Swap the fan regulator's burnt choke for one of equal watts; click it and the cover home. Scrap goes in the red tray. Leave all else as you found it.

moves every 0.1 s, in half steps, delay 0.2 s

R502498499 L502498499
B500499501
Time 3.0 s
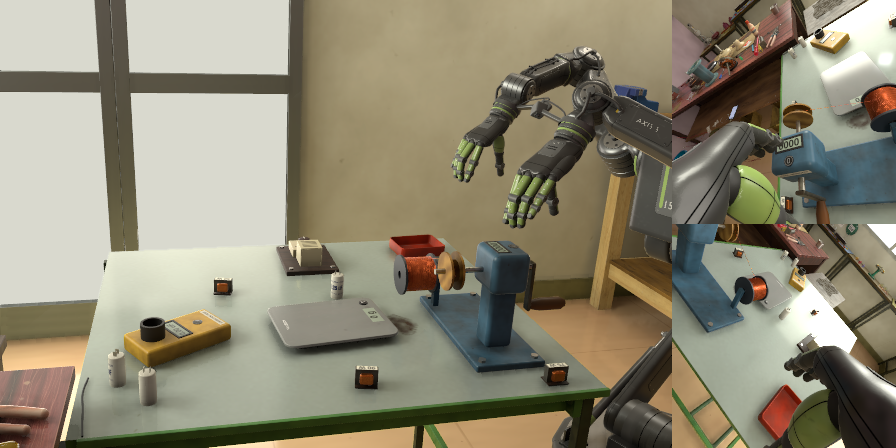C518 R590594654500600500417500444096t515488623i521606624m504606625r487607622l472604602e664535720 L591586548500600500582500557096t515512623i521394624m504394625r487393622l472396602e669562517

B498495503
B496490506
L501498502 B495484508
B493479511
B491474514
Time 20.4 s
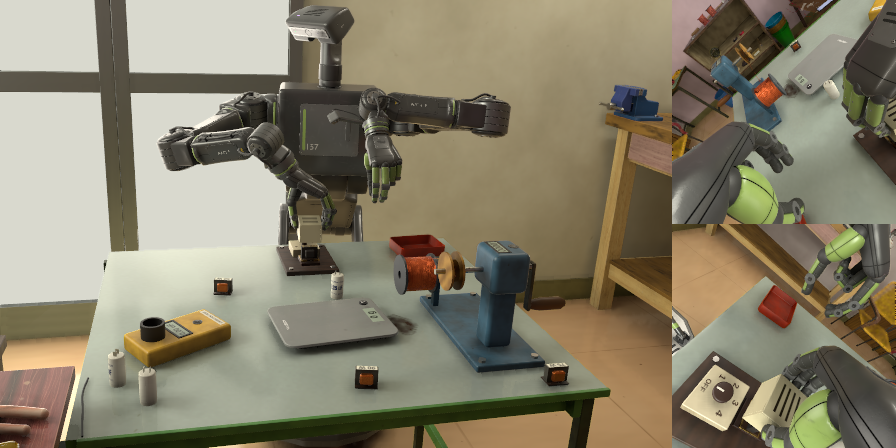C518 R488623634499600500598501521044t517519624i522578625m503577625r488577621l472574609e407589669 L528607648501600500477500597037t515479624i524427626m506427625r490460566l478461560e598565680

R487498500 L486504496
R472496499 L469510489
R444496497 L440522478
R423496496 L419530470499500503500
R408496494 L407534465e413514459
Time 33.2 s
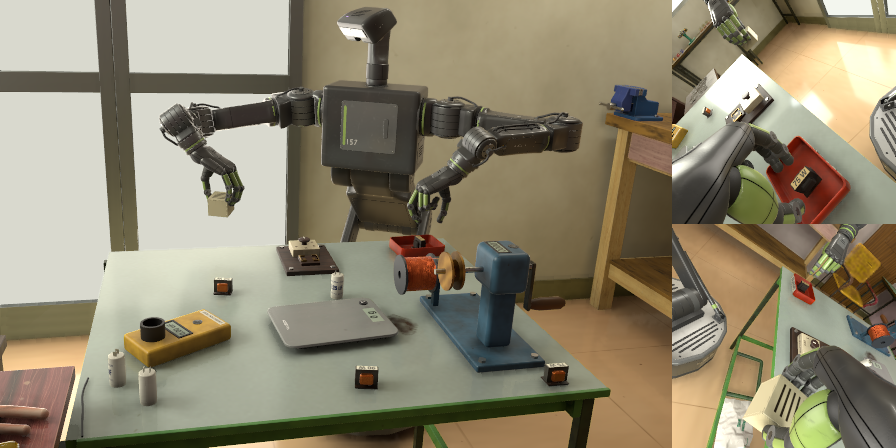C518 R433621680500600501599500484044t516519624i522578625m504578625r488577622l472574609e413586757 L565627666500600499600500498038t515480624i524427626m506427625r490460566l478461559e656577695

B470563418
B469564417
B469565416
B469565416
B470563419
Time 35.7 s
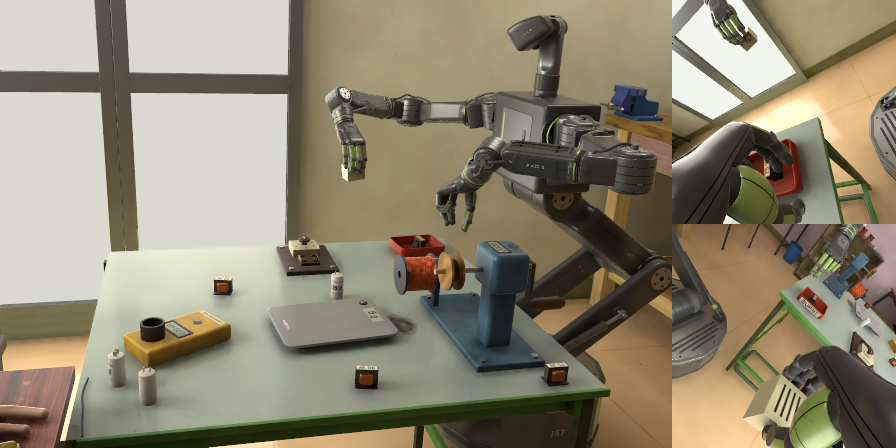C518 R525621775501600501537500407044t516519624i522578625m504578625r488577622l472574609e579586832 L581627655500600499549500413038t515480624i524427626m506427625r490460566l478461559e654577592

B478551445
B481545451
B485535462
B489524475
B495511489
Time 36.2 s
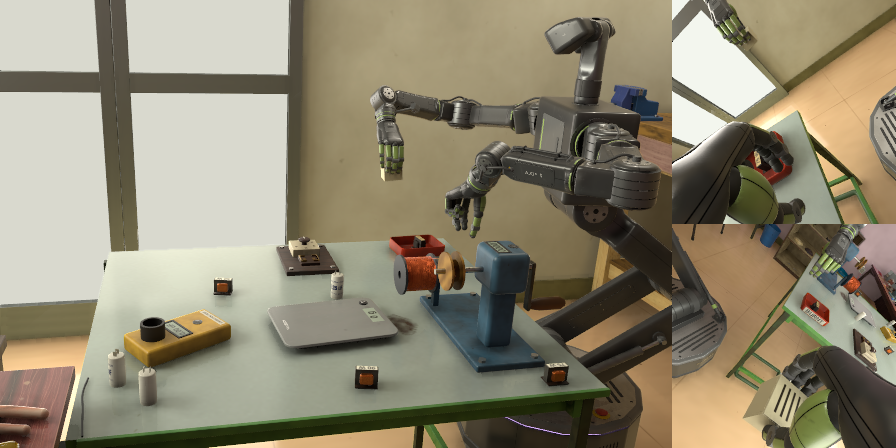C518 R553621775500600501518501402044t516519624i522578625m504578625r488577622l472574609e615586821 L584627646499600500531500405038t515480624i524427626m506427625r490460566l478461559e643577571

hold
hold
hold
hold
hold
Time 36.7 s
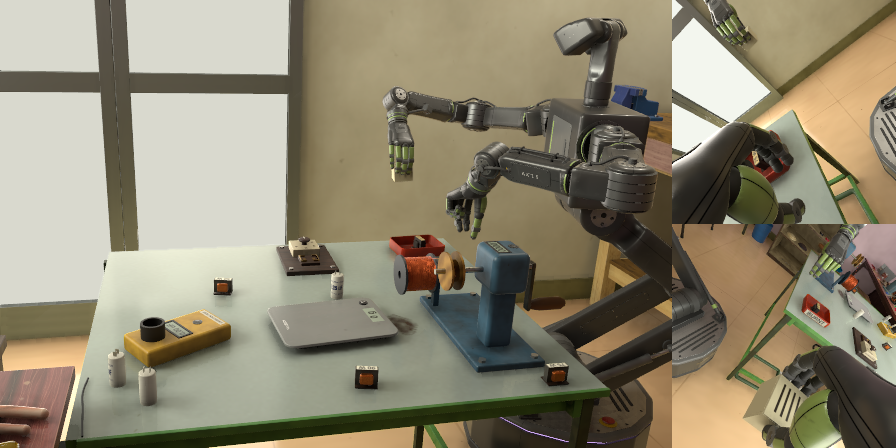C518 R556621775501600501515500401044t516519624i522578625m504578625r488577622l472574609e618586819 L583627645499600500528500404038t515480624i524427626m506427625r490460566l478461559e641577569

hold
hold
hold
L506496487500496500500t500505500i500495500m500495500
L515492470500490500500
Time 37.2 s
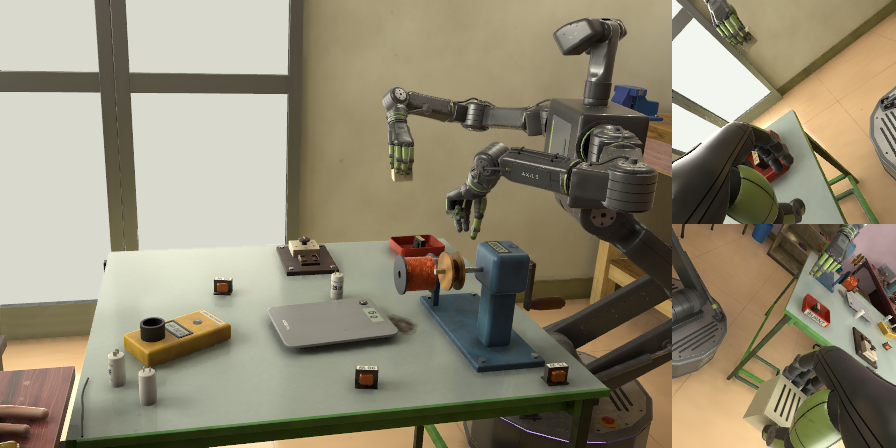C518 R556621774500600501515501401044t516519624i522578625m504578625r488577622l472574609e618586819 L584627645499600500528500404038t515480624i524427626m506427625r490460566l478461559e641577569

L526488445500482500500
L534486424500476500500
L538484412500472500500
Rt502543483i498473493m501486497 L541482407500468500500
L543482406500468500500
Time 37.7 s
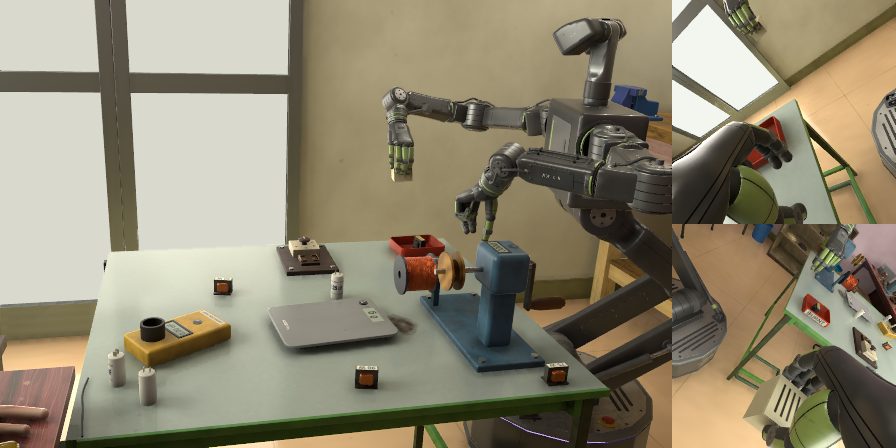C518 R556621774500600501515501401044t516519624i522578625m504578625r488577622l472574609e618586819 L590624631499600500542500409047t515484624i524422626m506422625r490460566l478461559e662576566

L542482404500468500500e606502514
L538482405500470500500e593508522
L538484405499470498500e583508523
L540484405499468498500e578504527
L541482407500468500500e566506529
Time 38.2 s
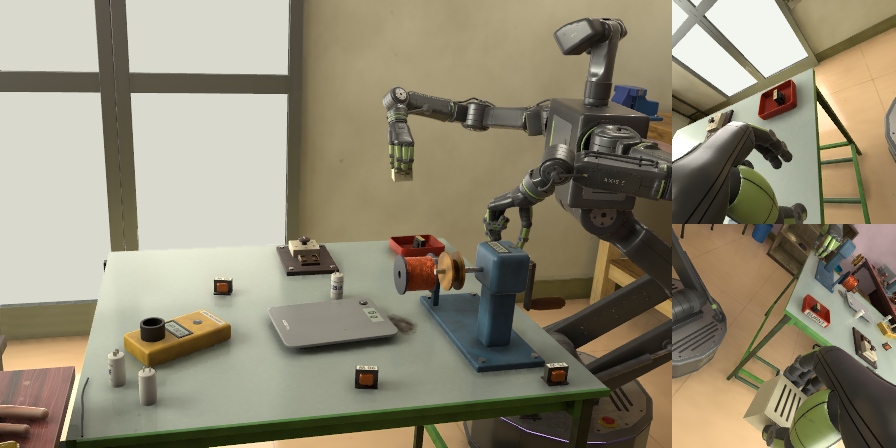C518 R557621774500600501515501401044t516519624i520578625m504578626r488577622l472574609e618586819 L601620605499600500567501426048t515485624i524422626m506422625r490460566l478461559e690577571

L541482407500468500500
L540482405499470498500
L538482405497470499500
L538484405497468499500
L538484405499468498500
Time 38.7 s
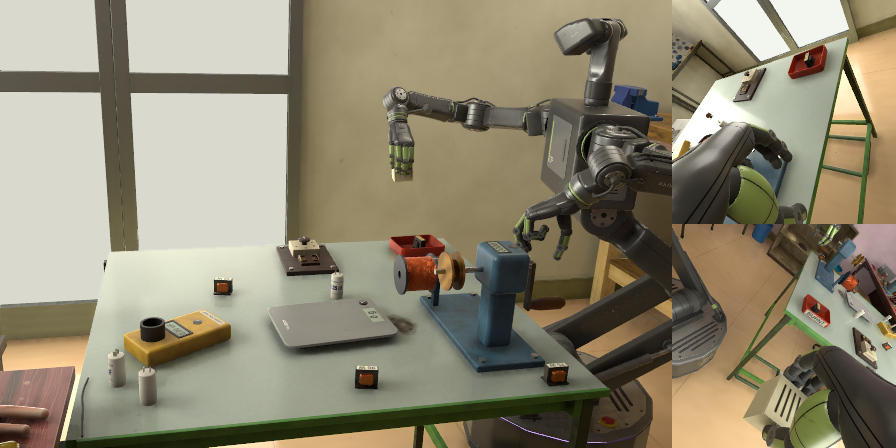C518 R557621774500600501515501401044t516519624i520578625m504578626r488577622l472574609e618586819 L613615580499600500586501449048t515485624i524422626m506422625r490460566l478461559e705577578

L536484404500468500500
L526490401500468500500
L511498399500468500500e489498491
L490508400497468499500e470500478
L471518404497470499500
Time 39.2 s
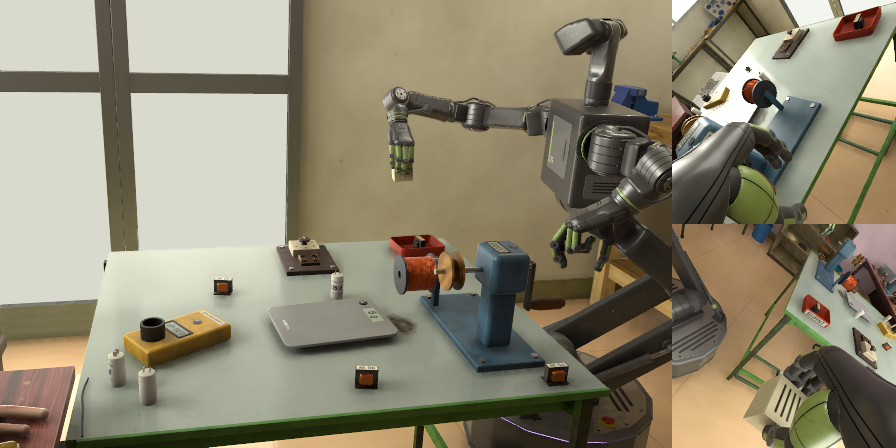C518 R557621774500600501515501401044t516519624i520578625m504578626r488577622l472574609e618586819 L622612553499600500597501477048t515485624i524422626m506422625r490460566l478461559e708576580

L453528414500474500500
L442534420500476500500
L437536424497476499500
L435536424497478499500
L436534428498478501500
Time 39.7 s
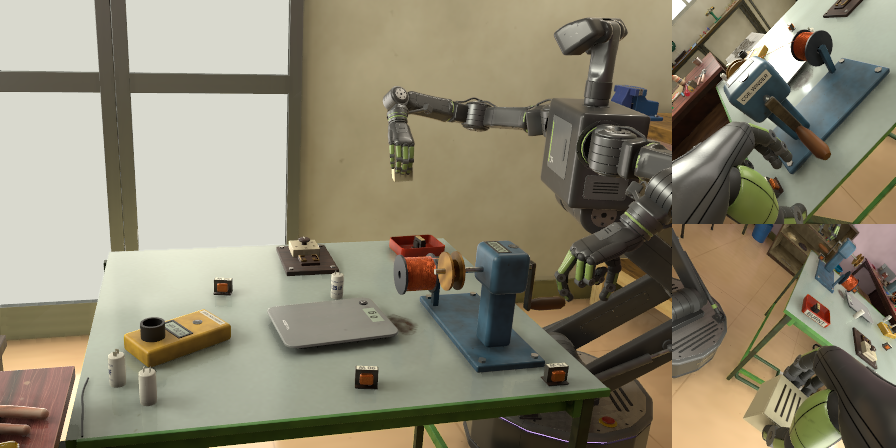C518 R557621774500600501515501401044t516519624i520578625m504578626r488577622l472574609e618586819 L613619529500600501600500502048t515485624i524422626m506422625r490460566l478461559e692576572

L440530433498480501500
L455522452496484501500
L472514471496490501500
L486504488
hold
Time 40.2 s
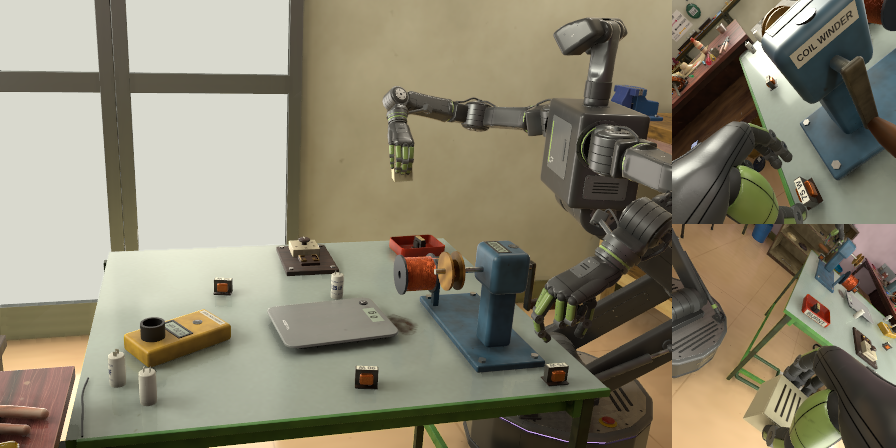C518 R556621774500600501515501401044t516519624i520578625m504578626r488577622l472574609e618586819 L599627512500600500598500520048t515485624i524422626m506422625r490460566l478461559e674577567

hold
L501498502
Rt501542483i500474493r500494499
hold
hold
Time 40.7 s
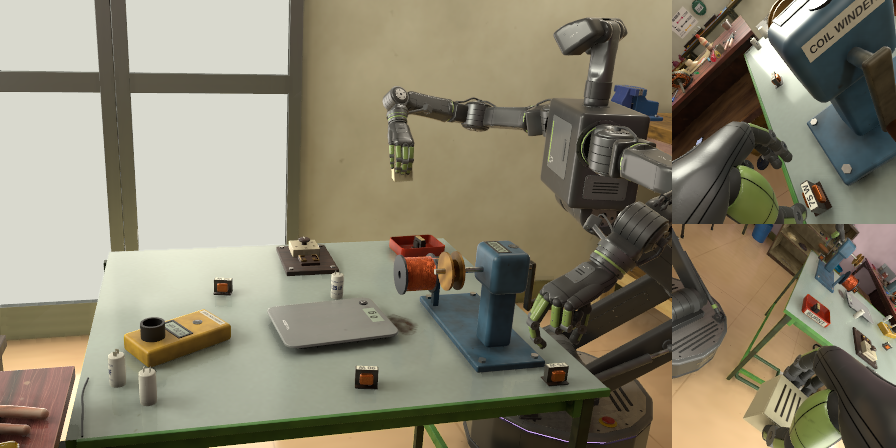C518 R557621774500600501515501401044t515519624i520578625m504578626r488577622l472574609e618586819 L598628510499600500598501521048t515485624i524422626m506422625r490460566l478461559e673577567

L499496504
hold
hold
hold
L503512501
L505528503499500498500
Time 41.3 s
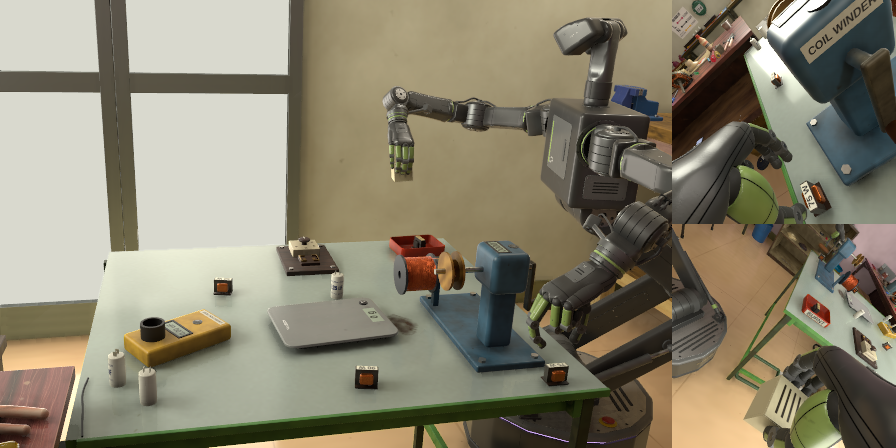C518 R557621774500600501515501401044t514518624i521578625m504578626r487577622l472574609e618586819 L598628511499600499598501521048t515485624i524422626m506422625r490460566l478461559e674577567

L509544501
L509554501t500498500i500501500
L506548500500498500500t500493499i499503499m500503499r500500499
L503534501t500497500i500503500m500503500r499500500
Rt503543484 L501518502t500495500i500502500m500502500r500500499
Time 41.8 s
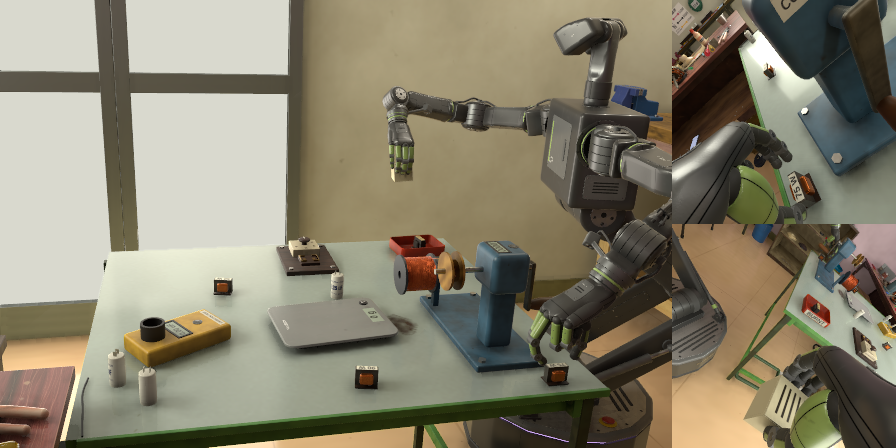C518 R557621774500600501515501401044t514518624i521578625m504578626r487577622l472574609e618586819 L600639511500600499598500521047t515484624i524422626m506422625r490460566l478461559e673577567

Lt500502500i500499500m500499500r500500501
Lt500501500i499500500m500501500
Lt500497500i500505500m500505500
Li500505500m500505500
Li500505500m500505500
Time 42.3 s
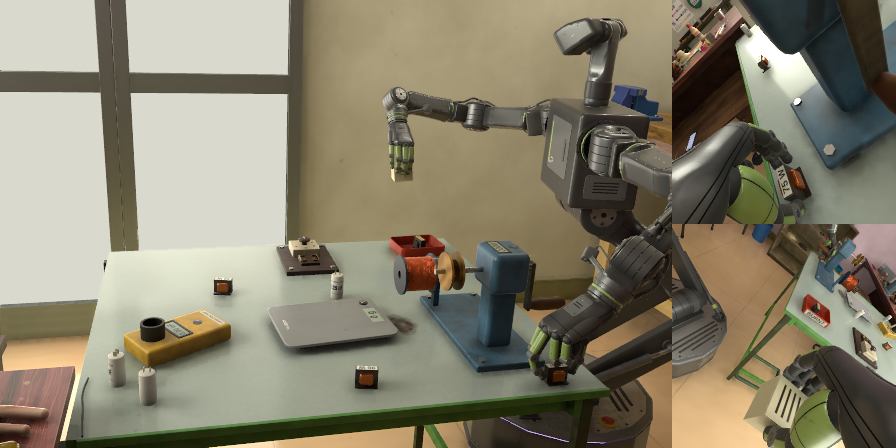C518 R557621774500600501515501401044t514518624i521578625m504578626r487577622l472574609e618586819 L600642511500600499598500521040t515480624i523425625m506425625r490460567l478461559e673578567

Lt500501500i500501500m500505500
Lt500498500i500501500m500501500r500500499
Lt500492499i500503499m500502499r500500497l501500499
Lt501487498i500505499m500503499l501500497
Rt504543484 Lt500491498i500504499m500503499r500500497
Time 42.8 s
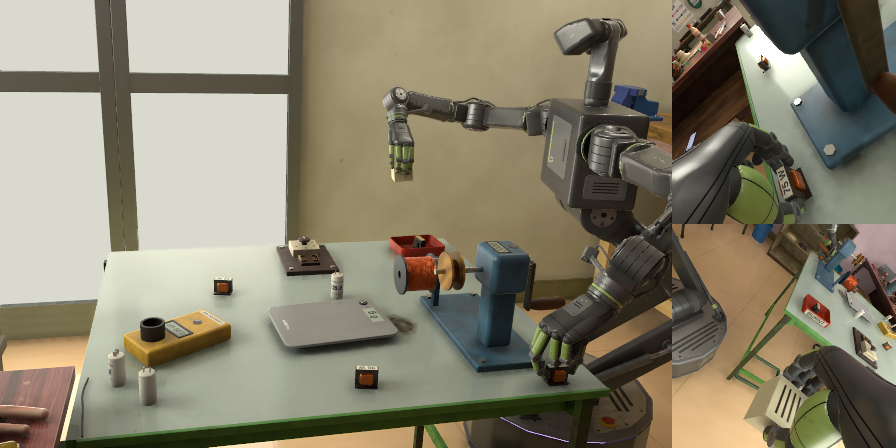C518 R557621774500600501515501401044t514518624i521578625m504578626r487577622l472574609e618586819 L600642511500600499598500521034t515479624i524429625m506429625r490460566l479461559e673578567

L501494502t500491498i499505499m500505498r500500497
L501486502r500500497l500500498
L501474502t501491498r500500497l500500498
L501456502t501490498i499506499m500505499r500500497l500499498
L501442502r500500497l501499498
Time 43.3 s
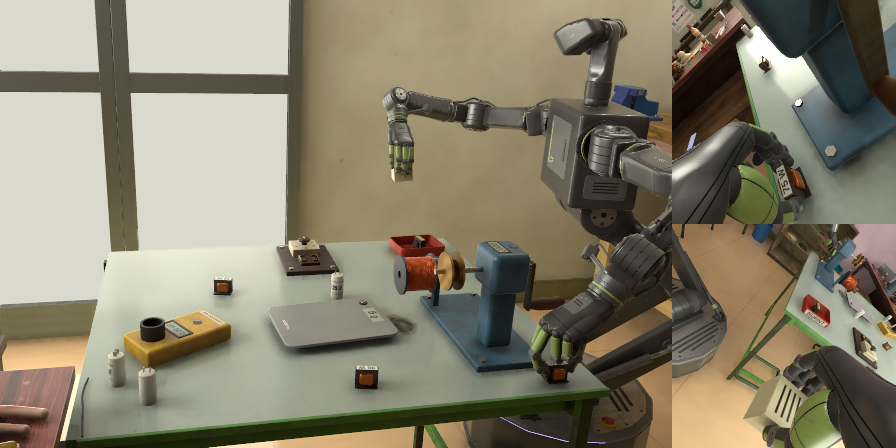C518 R557621774500600501515501401044t515518624i521578625m504578626r487577622l472574609e618586819 L600640511500600499598500521033t515477624i524429625m506429625r490460561l479461555e673577567

L501448502t501488498l500499498
L501464502t501487497i499507499m500506498r500499498l500499498
L501482502l500499498
L501492502r500499498
Lr499499499l500499499
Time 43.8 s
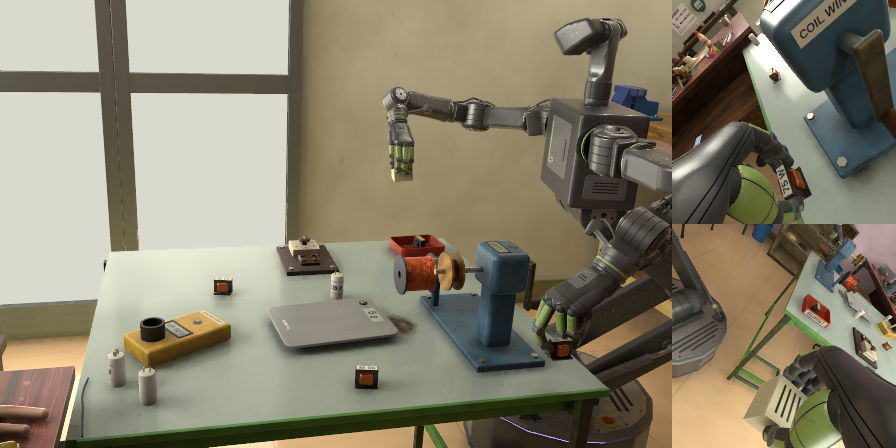C518 R557621774500600501515501401044t515518624i521578625m504578626r487577622l472574609e618586819 L600630511500600499598500521032t515477624i524430625m506429625r490459558l479459552e675576567

hold
L501494502
L502482506r500498499
L511468513500502500500
L531460538500506500500e554502510
L554458562500508500500
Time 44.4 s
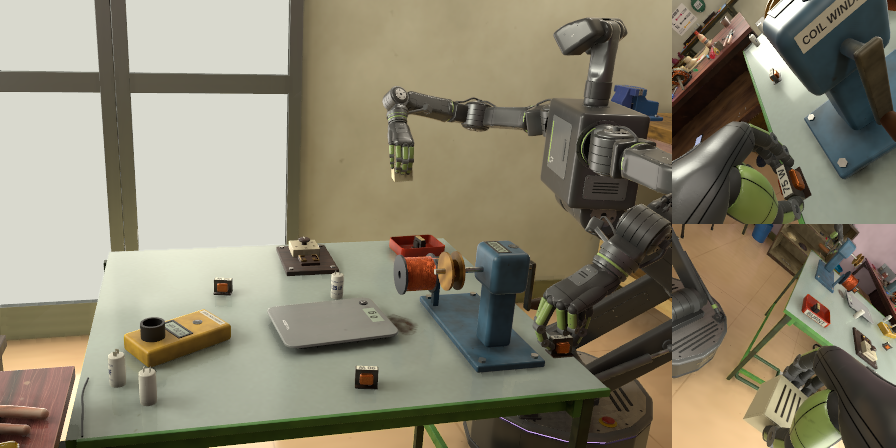C518 R557621774500600501515501401044t515518624i521578625m504578626r487577622l472574609e618586819 L600627511500600499598500521032t515477624i524430625m506429625r490457556l478458551e677576567

L567456575500510500500
L570458578502510499500
L564460586502512499500
L551462593502514499500
L522468600502516499500
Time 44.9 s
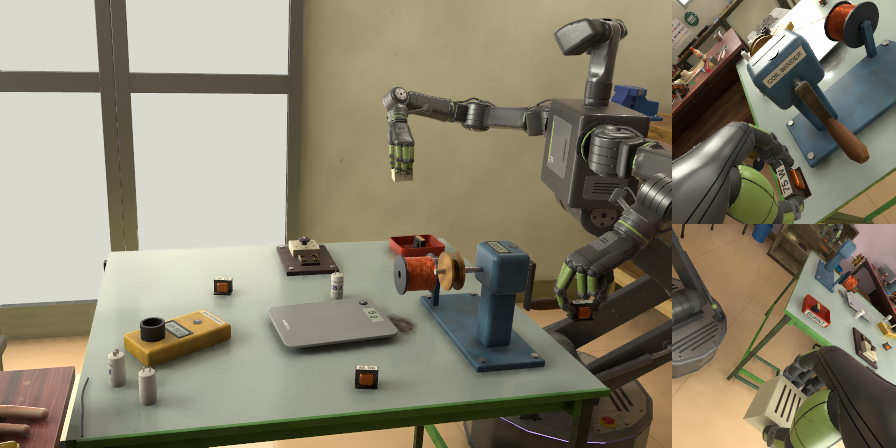C518 R557621774500600501515501401044t515518624i521578625m504578626r487577622l472574609e618586819 L615617529500600499599500514032t515477624i524430625m506429625r490457556l478458551e700575575

L493476606502520499500
L462486601502522499500
L439494596502520499500
L429498591502520499500e460502475
L428500589502520499500
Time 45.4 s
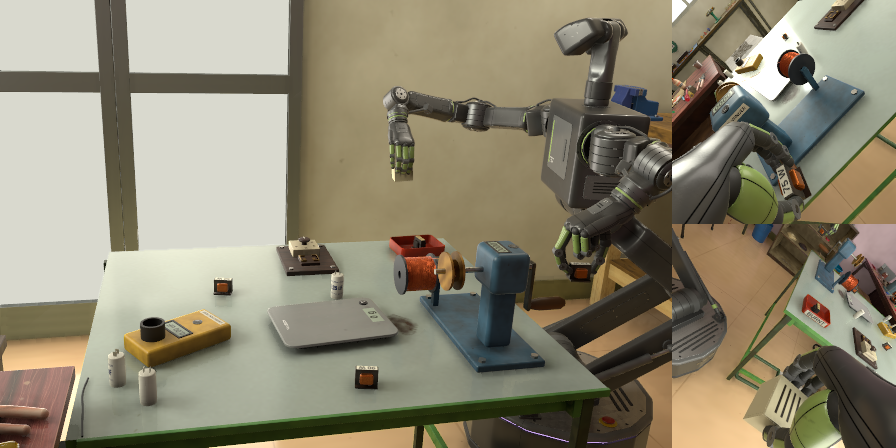C518 R557621774500600501515501401044t515518624i521578625m504578626r487577622l472574609e618586819 L614611555500600499600500497032t515477624i524430625m506429625r490457556l478458551e705573578

L427500587502520499500
L427500587502520499500
L427500587502520499500
L429498586500518500500
L432500588501518502500
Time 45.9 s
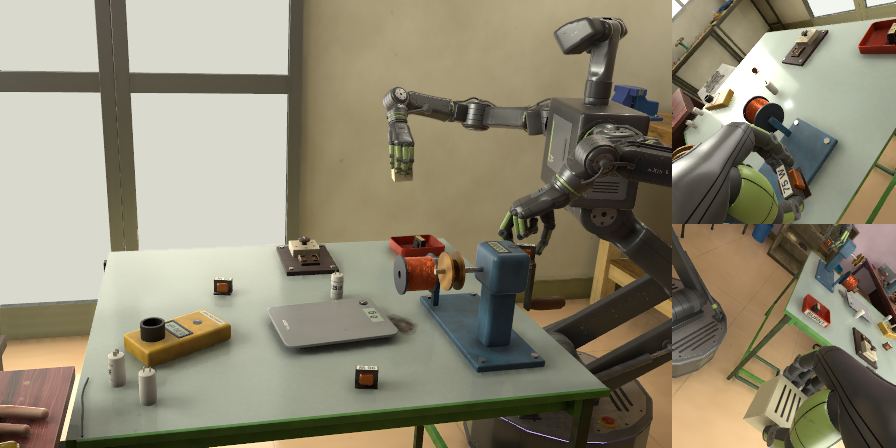C518 R557621774500600501515501401044t515518624i521578625m504578626r487577622l472574609e618586819 L595611578501600500598499478032t515477624i524430625m506429625r490457556l478458551e689572570

L434500589501520502500
L438500594500520500500
L441500595500520500500
Rt505543484 L444502598501520502500
L450502597503520501500
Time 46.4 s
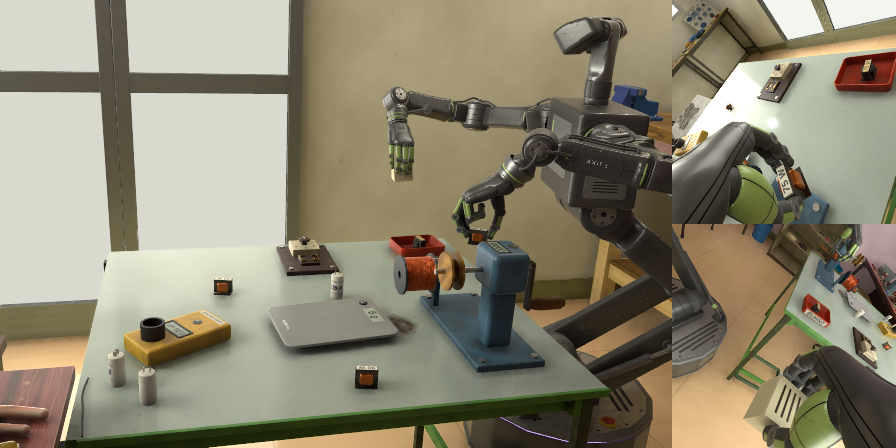C518 R557621774500600501515501401044t515518624i521578625m504578626r487577622l472574609e618586819 L576612602502600500592499461032t515477624i524430626m506429625r490457556l478458551e664574566

L455502601502520499500
L460504602500520500500
L462504603501520502500
L467504605501520502500e407508532
Rt502543483m501487497 L470504609500522500500e406506541
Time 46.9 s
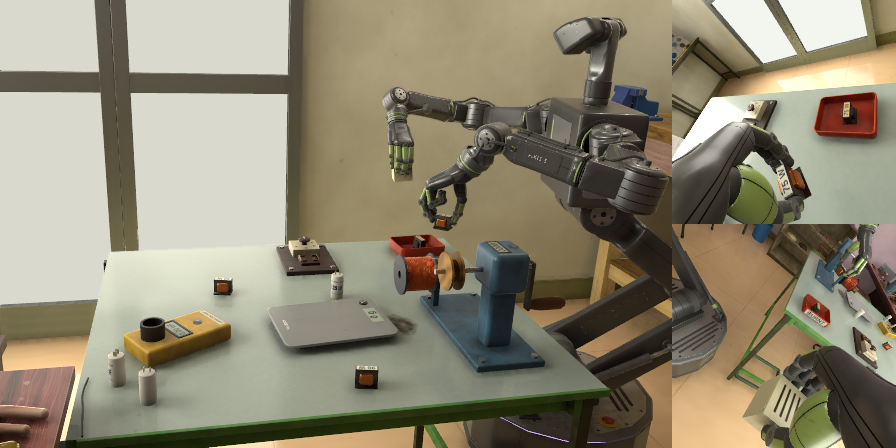C518 R556621774500600501515501401044t517518624i521578625m504577626r487576622l472574609e618586819 L563614629502600500583499444032t515477624i524430626m506429625r490457556l478458551e637578570

L474504607500522500500e412508546
L474504607501520502500e414504553
L474506605501520502500
L475506605503520501500
L476506607503520501500
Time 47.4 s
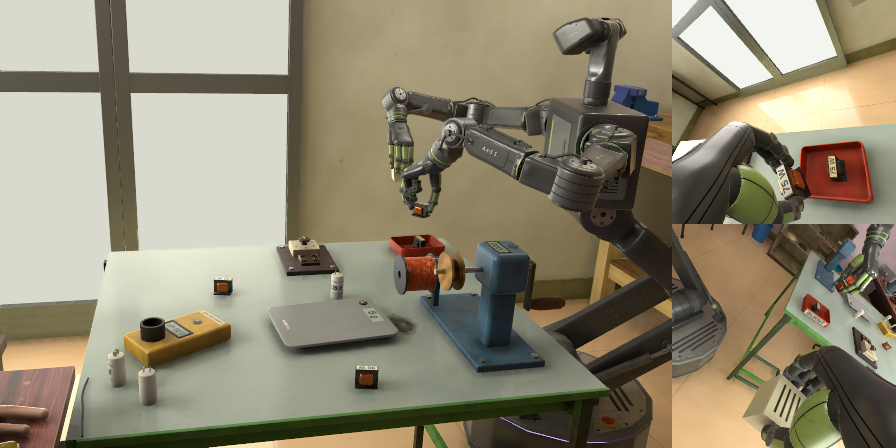C518 R556621774500600501515501401044t517518624i521578625m504577626r487576622l472574609e618586819 L554616658502600500570499429032t515477624i524430626m506429625r490457556l478458551e613580584

L474506607500520500500
L474504607500520500500
L474504607501520502500e441498589
L475504605503520501500
L475504603503520501500
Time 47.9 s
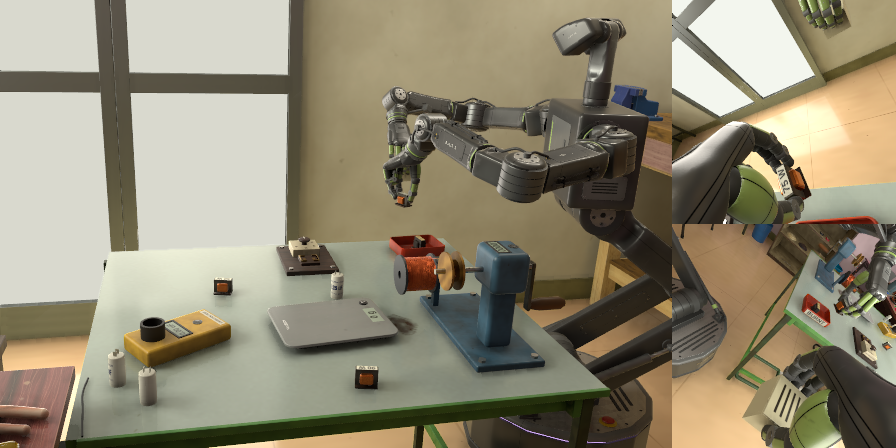C518 R556621775500600501515501401044t517518624i521578625m504577626r487576622l472574609e619586819 L546618688503600500556499417032t515477624i524430626m506429625r490457556l478458551e594581606

Rt501543484 L476504594503518501500
L483504571501514502500
L491500543501508502500
L495498518
hold
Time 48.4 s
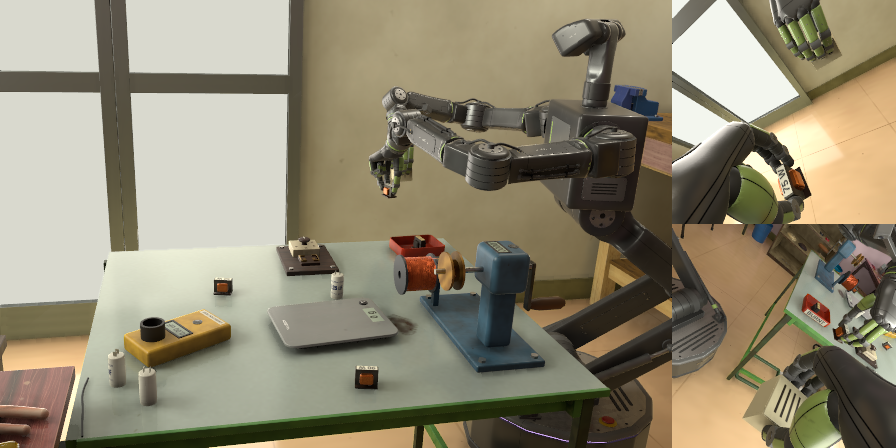C518 R556621775501600501515501401044t516518624i521578625m504577626r487577622l472574609e619586819 L540620712503600500542499409032t515477624i524430626m506429625r490457556l478458551e586582627

L501498497
hold
hold
hold
L503496495
hold
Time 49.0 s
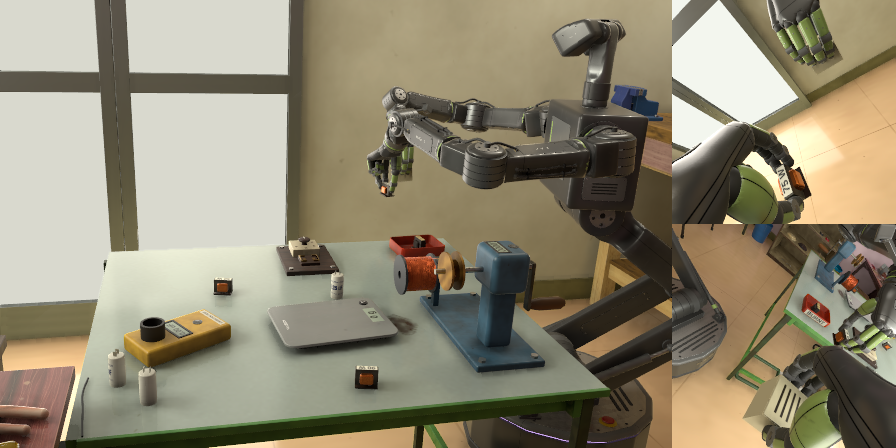C518 R556621775500600501515501401044t516518624i521578625m504577626r487577622l472574609e619586819 L539620713502600501541500409032t515477624i524430626m506429625r490457556l478458551e586583627

hold
hold
B501498502
B503494508
B507487517
B511480527
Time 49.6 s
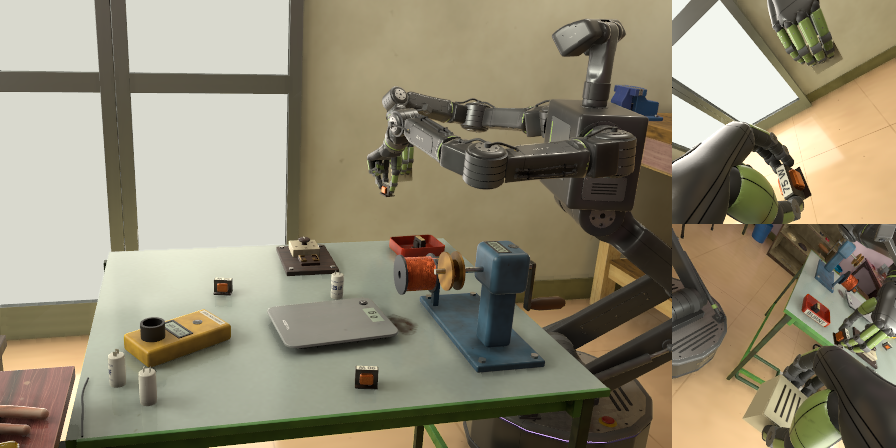C518 R556621774500600501515501401044t516518624i521578625m504577626r487577622l472574609e617586819 L539620713502600501542500409032t515477624i524430626m506429625r490457556l478458551e586583627

B514473535
B517467543
B521461551
B525456559
B528452564
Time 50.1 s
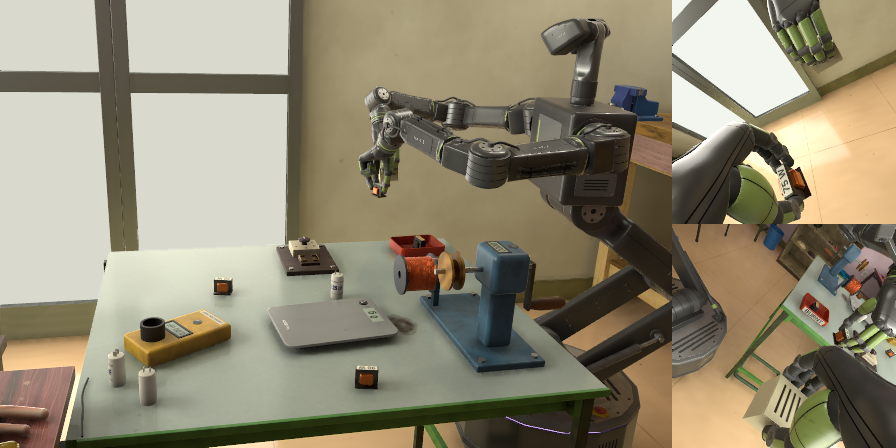C518 R540621773500600501527501404044t516518624i521578625m504577626r487577622l472574609e592586825 L531620709502600501552500415032t515477624i524430626m506429625r490457556l478458551e589583631

B530448570
B532445574
B534443578
B535441580
L503498497 B536440583
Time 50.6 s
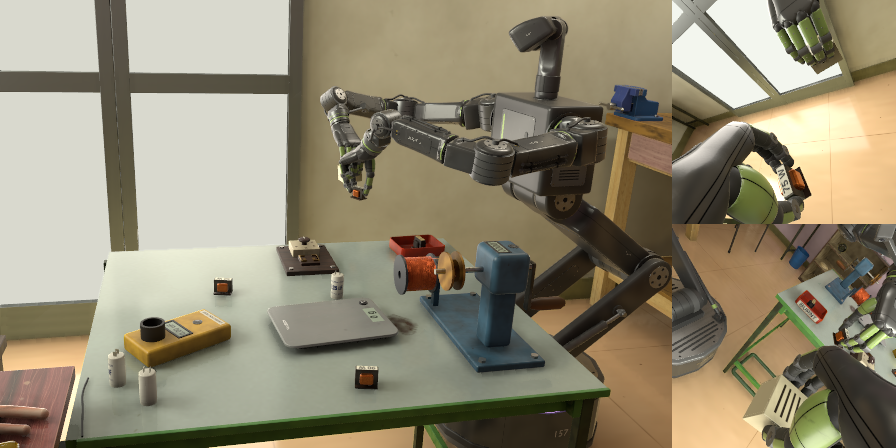C518 R509621763500600501551500414044t516518624i521578625m504577626r487577622l472574609e545586827 L516620699502600501572500431032t515477624i524430626m506429625r490457556l478458551e592583638

B536440582
B535440581
Rt501543484 B535441580
B533443577
B532446573
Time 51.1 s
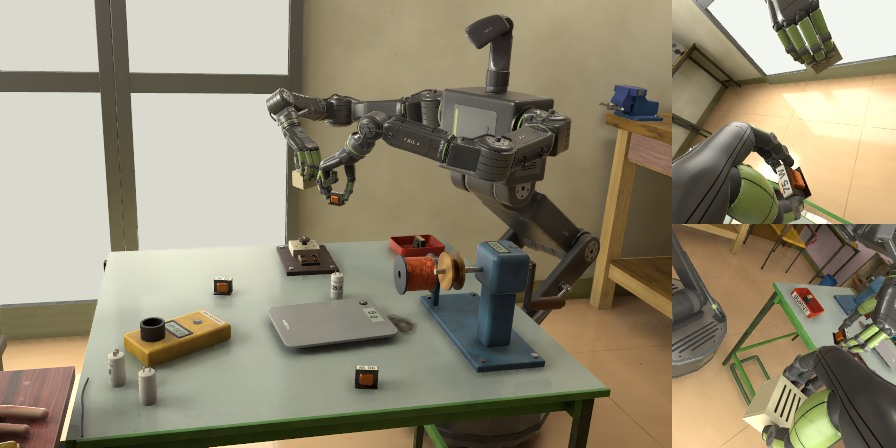C518 R477621741500600501575501434044t516518624i521578625m504577626r487577622l472574609e491586812 L503620683501600502590500457032t515477624i524430626m506429625r490457556l478458551e594583648

B529449569
B527453564
B524456559
B521462550
B518468543
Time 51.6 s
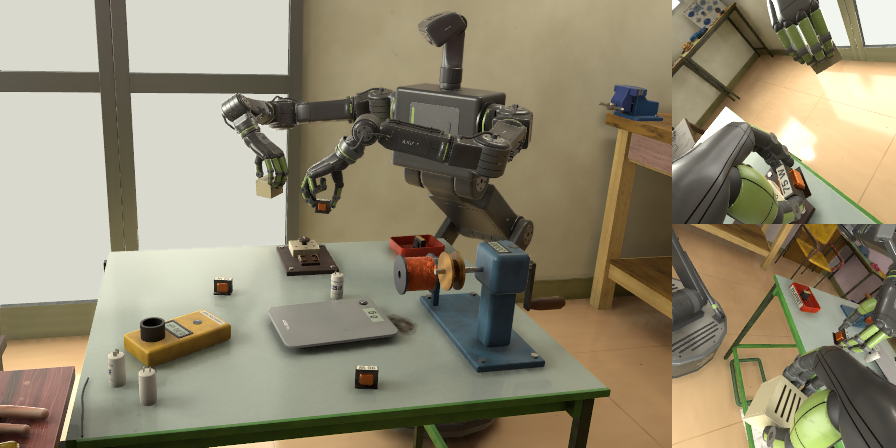C518 R455621715500600501590501455044t515518624i521578625m504577626r487577622l472574609e452586789 L496620666501600502598500482032t515477624i524430626m506429625r490457556l478458551e594583655

B514474535
B510480527
B507487517
B504493509
B504494507
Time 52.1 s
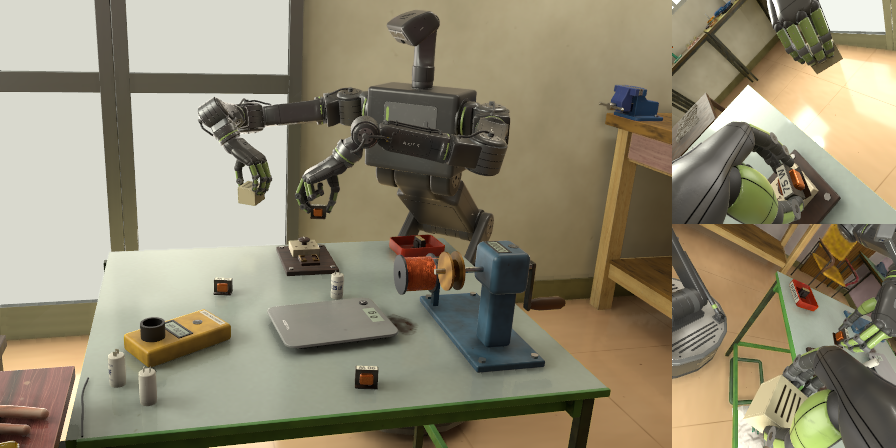C518 R447621700500600501595501468044t515518624i521578625m504577626r487577622l472574609e435586774 L494620656501600502600500495032t515477624i524430626m506429625r490457556l478458551e593583659

B509485518
B518472533
B526462547
B531455554
B532453556
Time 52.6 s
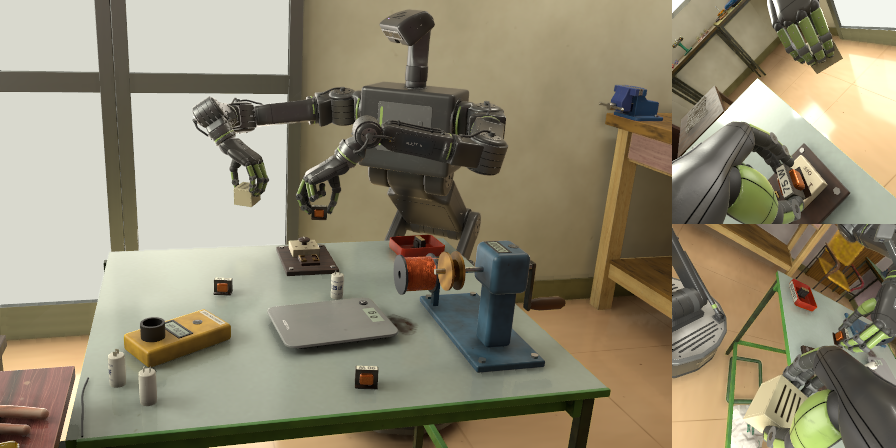C518 R443620690499600500597501476044t515518624i521578625m504577626r487577622l472574609e423586761 L494619650500600502600500503032t515477624i524430626m506429625r490457556l478458551e589583660

B530456554
B525464545
B518475532
B509488516
hold
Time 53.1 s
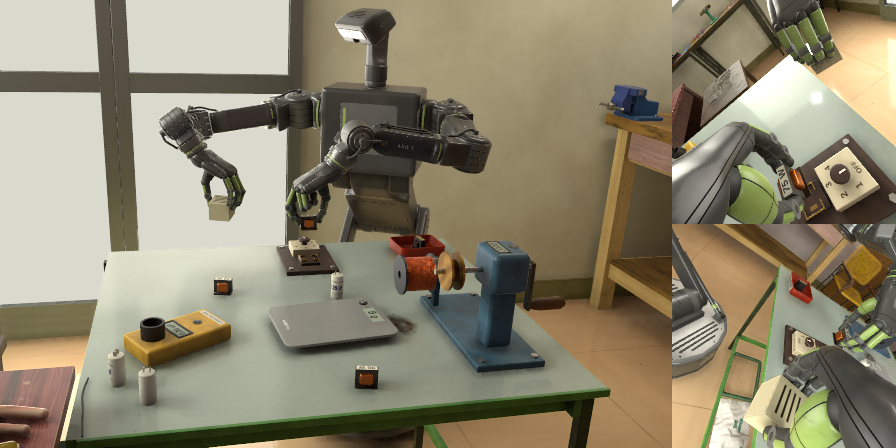C518 R432622663500600501600500494044t515518624i521578625m504577626r487577622l472574609e401586731 L489620633500600502598499522032t515477624i524430626m506429625r490457556l478458551e584583662

hold
hold
hold
hold
hold
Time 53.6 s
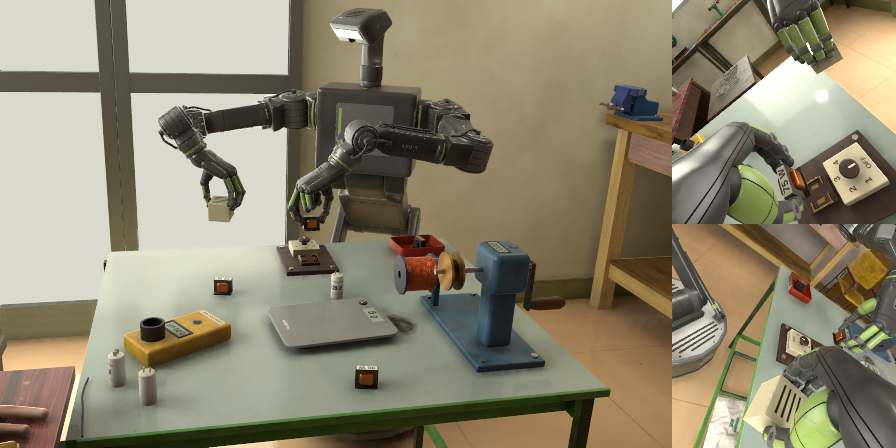C518 R433621661499600500600501496044t515518624i521578625m504577626r487577622l472574609e401586730 L491620633500600502597500523032t515477624i524430626m506429625r490457556l478458551e584583662

hold
hold
Rt503543484r501494499
hold
R504498492498496501500 L503506501
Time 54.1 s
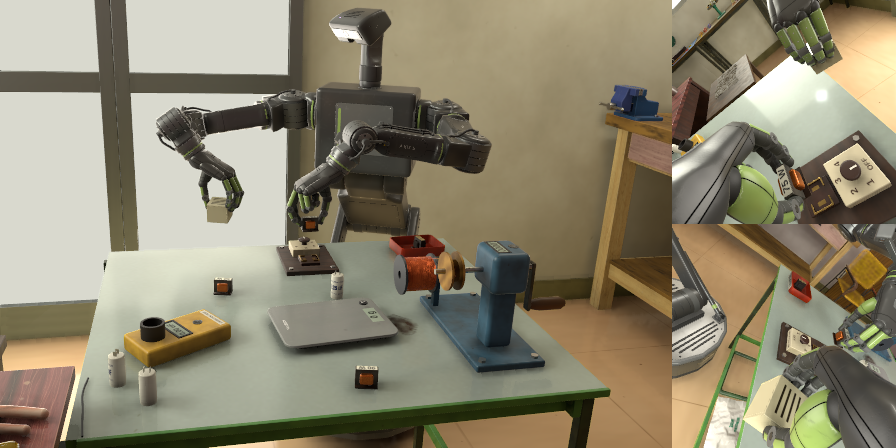C518 R433621661499600501600501496044t515518624i521578625m504577626r487577622l472574609e401586730 L490620632500600502597500523032t515477624i524430626m506429625r490457556l478458551e583583662

R508498479498492501500 L503520501
R515496455496484499500 L503540501498502501500
R521496430491476499500 L503558501
R525498416489472499500 L503556501
R524498414489472499500 L503540501
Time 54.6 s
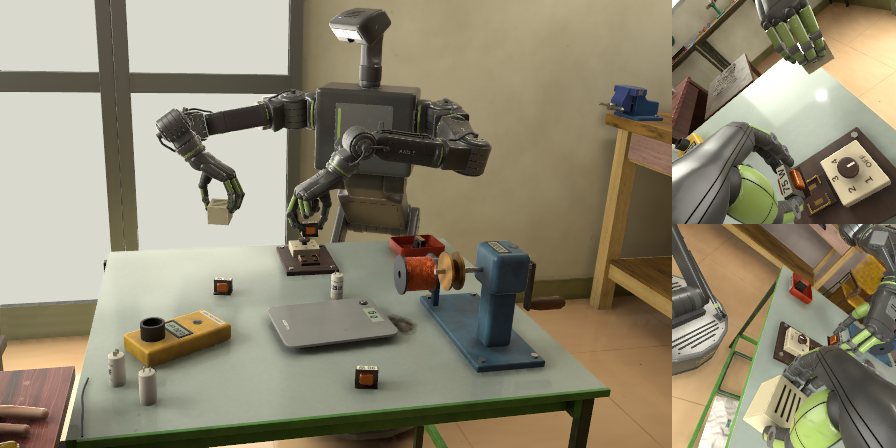C518 R435621653500600498600500505044t515518624i521578625m504577626r488577622l472574609e407586719 L490626632500600501597500523032t515477624i524430626m506429625r490457556l478458551e584587663

R520498432492476501500 L501518502498500501500
R513498458494484500500 L501506502
R506496481496492501500
R503496495 L501496504
R502496499498500501500
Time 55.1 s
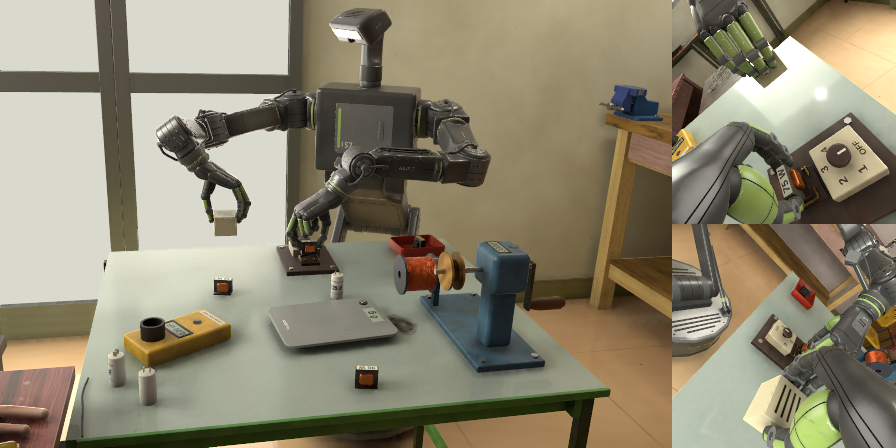C518 R439621635503600491597500525044t515518624i521578625m504577626r488577622l472574609e422583702 L490635632500600501597500523032t515477624i524430626m506429625r490457556l478458551e584591663

R503498501498500501500
hold
Lt502487497i499508498
L503502501t503474493i499514496m499512496r500501501l500501501
L505508503t505461484i498521493m499519492
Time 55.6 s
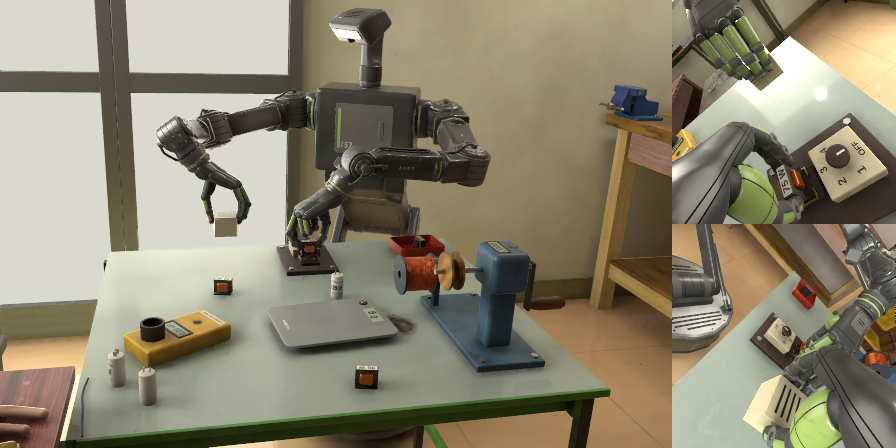C518 R440621635502600490597501526044t515518624i521578625m504577626r488577622l472574609e422583702 L490634632500600501597500522032t515477624i524430626m506429625r490457556l478458551e584591663

Rt504543483m500486496r500494499 L505512503499500503500t505458481i497522492m499520491
L503510501t503459481m500524490r500499500l501500500
L503514501i497519493r500499499
L503520501l500499499
L503528501
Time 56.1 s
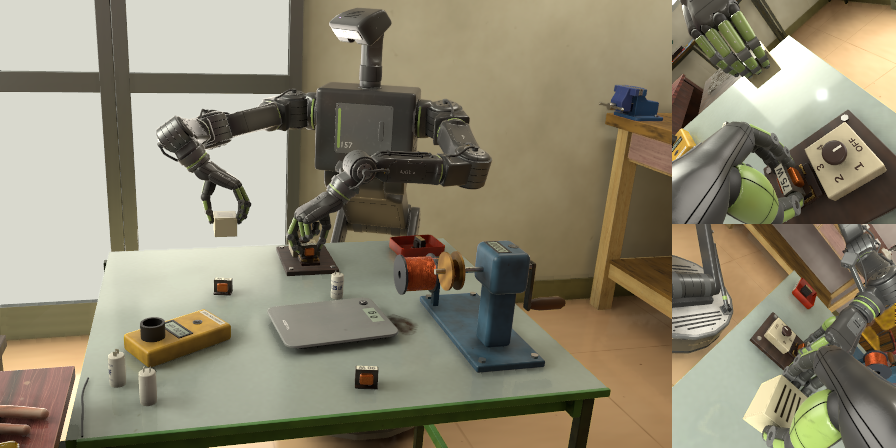C518 R440621635502600490597501526044t516518624i521578625m504577626r488577622l472574609e422583702 L491637632498600500597501522027t517473624i524434624m504429625r490457557l478459552e585592663

L504534501
L505536503
hold
hold
L509522503
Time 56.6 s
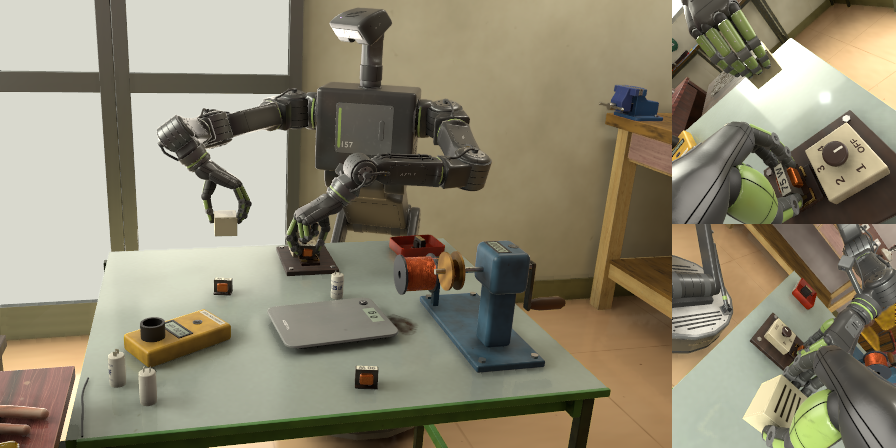C518 R440621635502600490597501526044t516518624i521578625m504577625r488577622l472574609e423583702 L490638632496600499597504522027t515474624i525435623m505429625r490457556l478458551e585594664

L509512503e499492498
L507500502
L507488502
L509480503
L509476503i495521493m501518492
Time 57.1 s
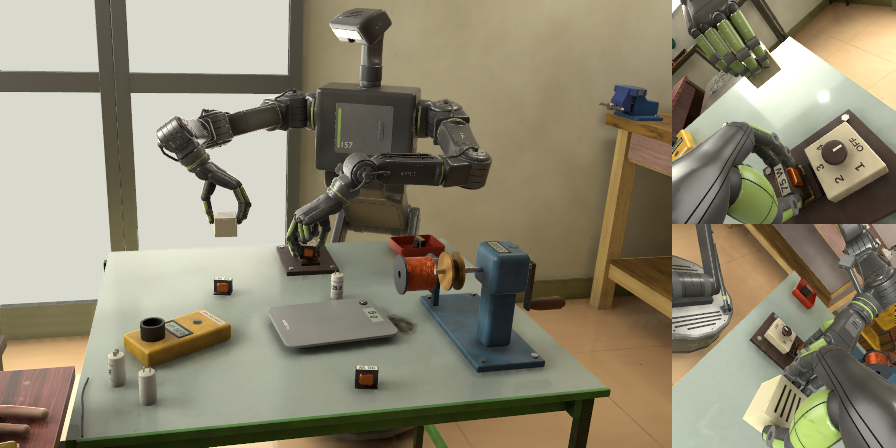C518 R439621635502600491597500526044t516518624i521578625m504577625r488577622l472574609e423583702 L490637632498600500597502522026t515473624i525434624m505430625r490457556l478458551e585592663

L505482503
hold
hold
hold
L501500504501498496500
